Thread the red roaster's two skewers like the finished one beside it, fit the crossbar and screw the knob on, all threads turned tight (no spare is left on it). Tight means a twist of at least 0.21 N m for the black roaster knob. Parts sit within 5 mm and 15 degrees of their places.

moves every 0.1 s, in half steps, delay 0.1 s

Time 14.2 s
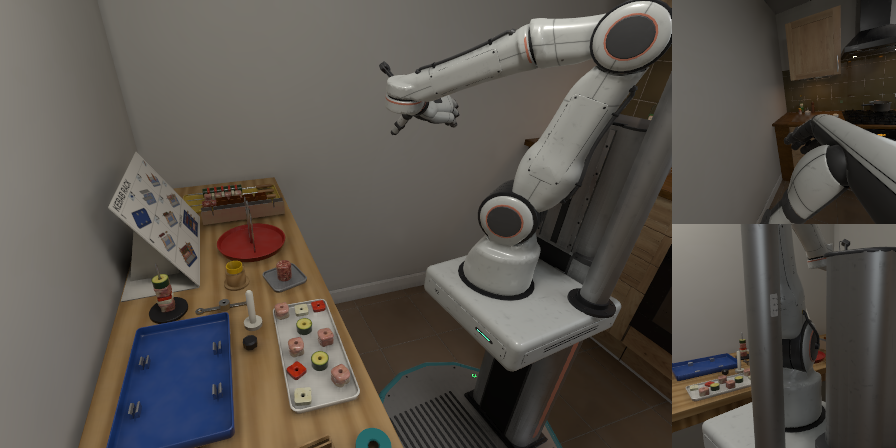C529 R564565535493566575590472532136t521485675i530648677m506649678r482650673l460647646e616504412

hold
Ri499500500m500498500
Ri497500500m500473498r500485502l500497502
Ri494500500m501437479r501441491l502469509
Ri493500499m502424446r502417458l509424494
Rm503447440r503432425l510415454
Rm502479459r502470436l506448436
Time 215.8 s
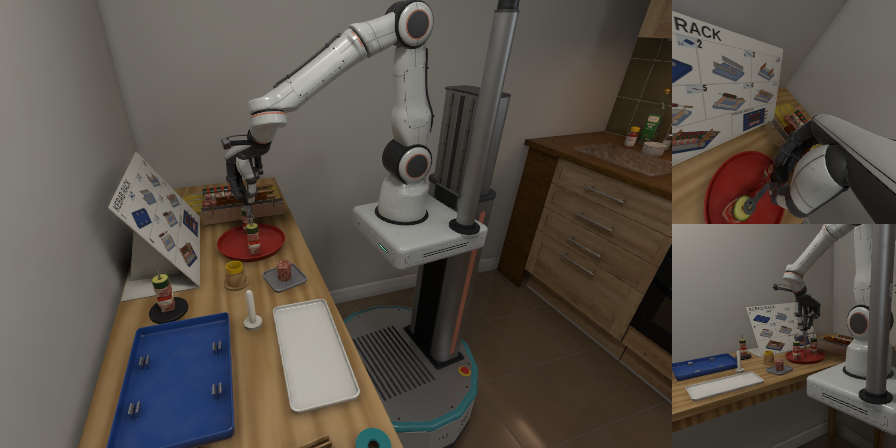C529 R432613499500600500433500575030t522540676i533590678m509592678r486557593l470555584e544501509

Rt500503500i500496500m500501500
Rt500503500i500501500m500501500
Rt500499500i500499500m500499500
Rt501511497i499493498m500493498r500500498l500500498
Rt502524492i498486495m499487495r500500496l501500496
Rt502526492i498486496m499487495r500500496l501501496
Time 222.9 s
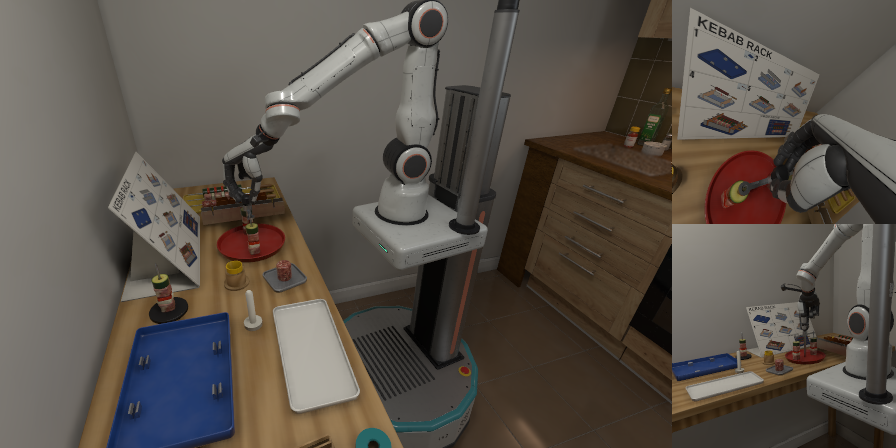C529 R433613499500600499409500540021t522547676i534588678m508591678r486557590l470556581e554500513

R501500501503578500500t503528490i497486495m500485494r500500496
R501498501503588500500t503531489i497484495m500484494r500501496l500501497
R501498501501596499500t503534487i497482494m499482493r500501496l500501497
R501498501500600497500r500501496l500501497
R504498501501600496500r499501496l500501497
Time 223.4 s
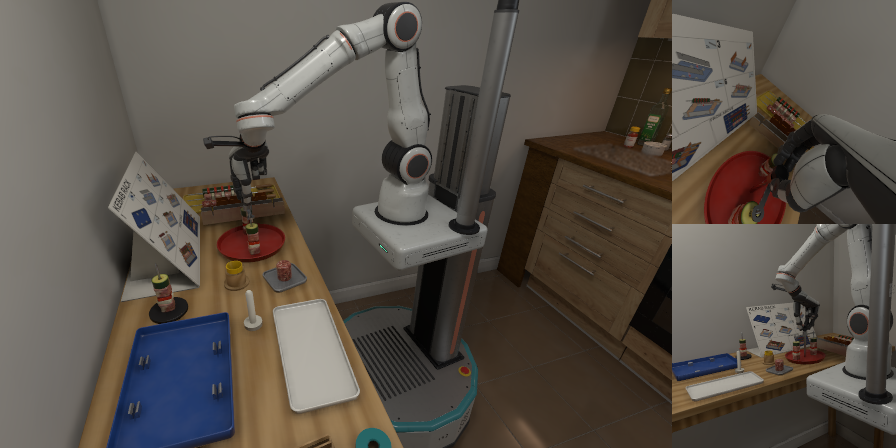C529 R432613499499600499476500597021t522547677i534588678m509590678r486558584l470558575e532503504

R504498501501602496500r499501497l500501497
R506498500500602497500
R507498501500602497500r500502498
R508498500500604497500
R506498500499602499500
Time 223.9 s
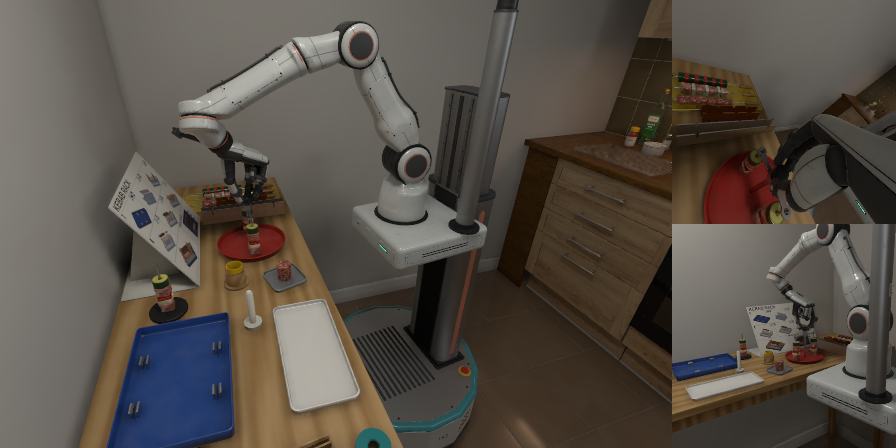C529 R432613499499600501560500580021t523547677i534588678m509590678r486560580l469559573e511512498

R507498498499602499500
R506498497497602497500
R506498497496604499500
R506498497497602500500
R505496494497588500500t501523492i498488496m500489495
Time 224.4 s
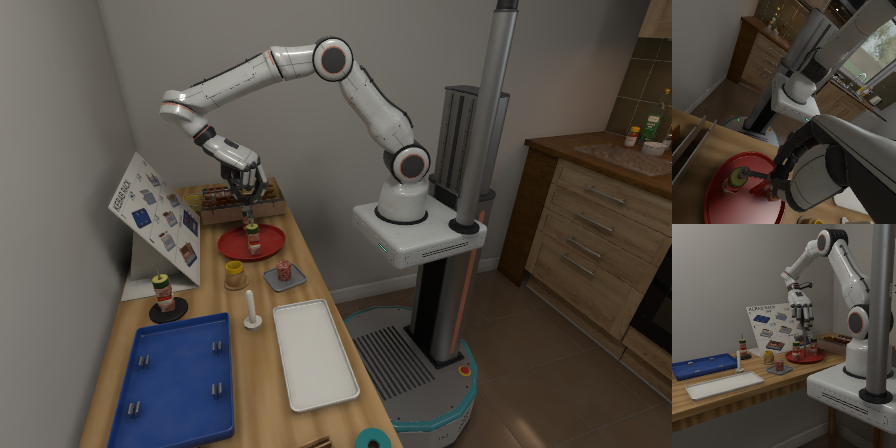C529 R432613500500600502599500484021t523547677i534588678m509589678r486560580l469559572e497520507

R505496494497550500500t500506498i499497499m500498499
R505496494496516502500t499500500i500501500m500501500
Rt499500500i500502500m500502500
Rt499500500i500502500m500503500
Rt499499499i500502500m500503500
